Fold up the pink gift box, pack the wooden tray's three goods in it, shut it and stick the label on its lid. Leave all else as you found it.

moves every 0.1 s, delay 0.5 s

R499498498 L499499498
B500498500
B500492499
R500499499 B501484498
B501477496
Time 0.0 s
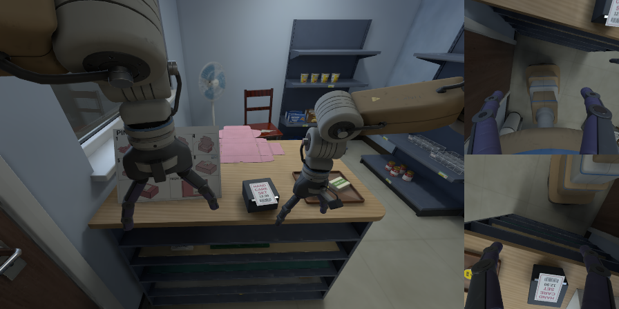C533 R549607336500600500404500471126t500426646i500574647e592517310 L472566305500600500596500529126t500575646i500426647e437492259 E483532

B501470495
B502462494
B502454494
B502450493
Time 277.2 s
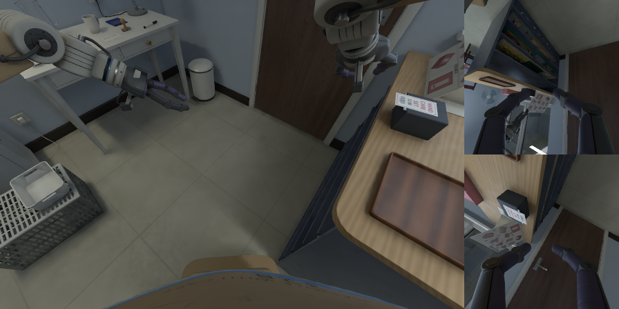C553 R578562363561564546421545542034t500474646i500525647e567493296 L460581355579559516468516593038t500527646i500473647e390534287 E495552

E422469
hold
hold
hold
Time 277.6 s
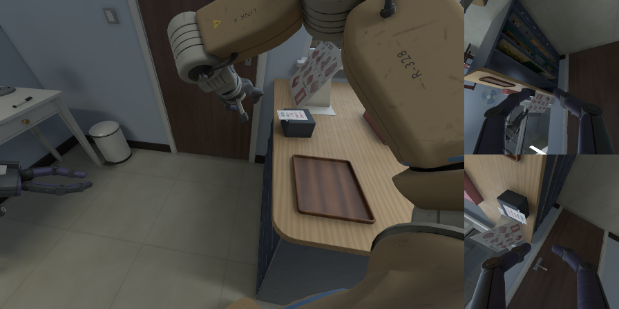C540 R499567382529564571411545496034t500474646i500525647e524498319 L402586315559559554425516564038t500527646i500473647e376539221 E464540

hold
hold
hold
hold
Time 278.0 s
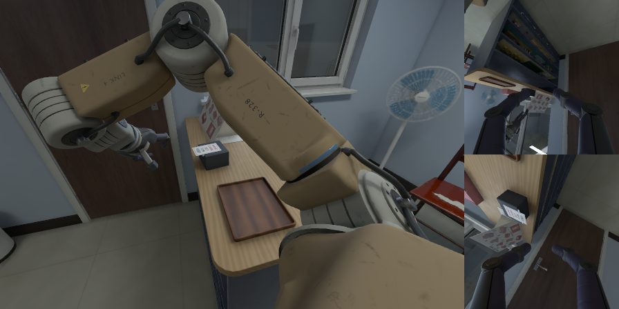C531 R440570370500564577419545462034t500474646i500525647e487502320 L376590270534559573406516530038t500527646i500473647e388542173 E441531

R508502519e504502508
R514506538e510504519
R516507546
R517507547
R516507545
R516507544
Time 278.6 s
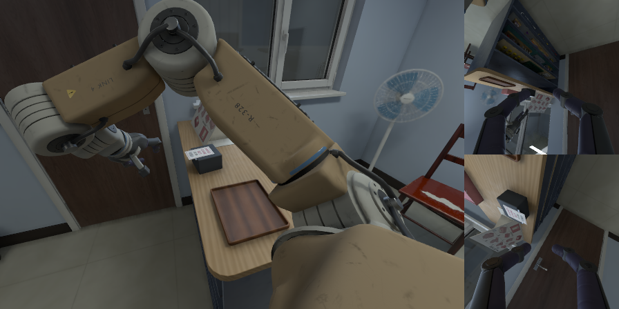C531 R437571368498564577420545460034t500474646i500525647e485502320 L375590267532559574406516528038t500527646i500473647e390542171 E440530

R516507545e515520528
R516507545e516527531
R516507545e516528528
R515509543e513528523
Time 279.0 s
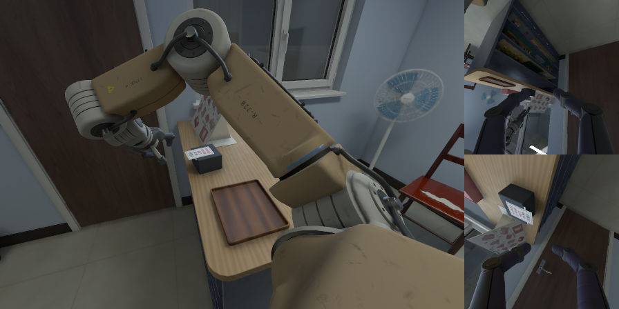C531 R443574386498564576420545460034t500474646i500525647e491504330 L375590267532559574405516528038t500527646i500473647e389542171 E440530

R511521531e508532519
R507531517e503534515
R504523507e500523508
Re498509502
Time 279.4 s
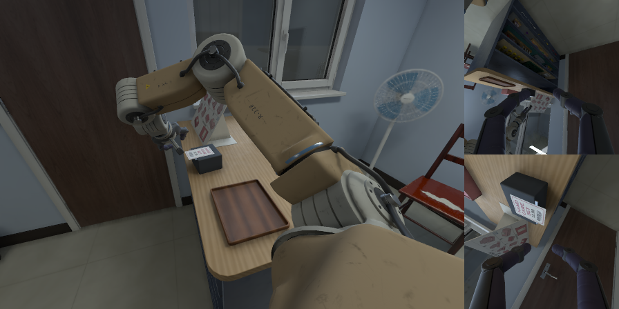C531 R449577406498564576420545460034t500474646i500525647e498511341 L375590267532559574405516528038t500527646i500473647e389542171 E440530

hold
hold
hold
hold
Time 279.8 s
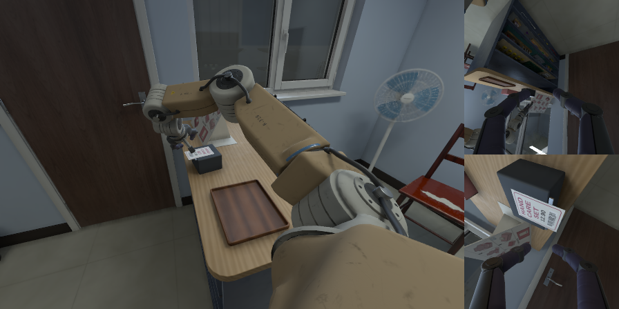C531 R454587420498565576420545460034t500474646i500525647e503524350 L375590267532559574405516528038t500527646i500473647e389543171 E440530

R500498498
hold
hold
hold
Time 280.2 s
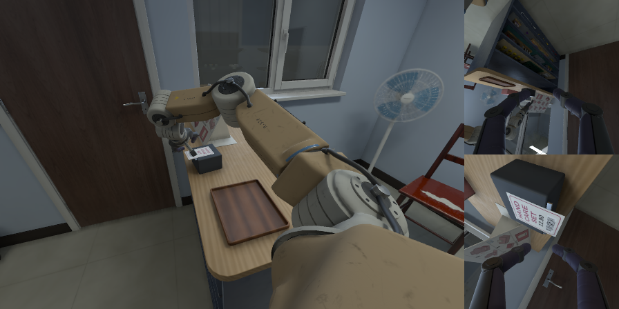C531 R454589421498564577420545460034t500474646i500525647e504525351 L375590267532559574405516528038t500527646i500473647e389542171 E440530

R499512500500501500500e492515500
R498525501500502500500e488524500
R499528501
R502521500
R507513500e502513504
R510505502e507509505
